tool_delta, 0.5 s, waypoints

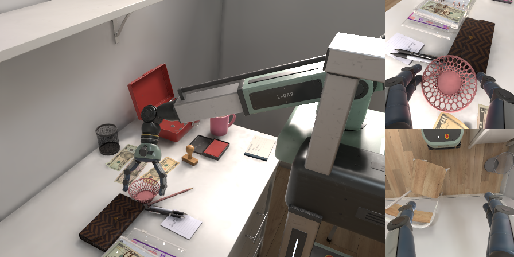R 803 495 1272, 0 100 0, -87 0 49, 126, tips 0 -75 146, 12 74 147, -12 74 147. L -160 771 793, -10 74 -66, -99 0 16, 105, tips 0 61 147, 12 -61 147, -12 -61 147. Camera 815, 0 56 83, 100 0 0

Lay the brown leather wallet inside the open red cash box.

R500500500 L495500508500500500491t500497499i500508499m500508499
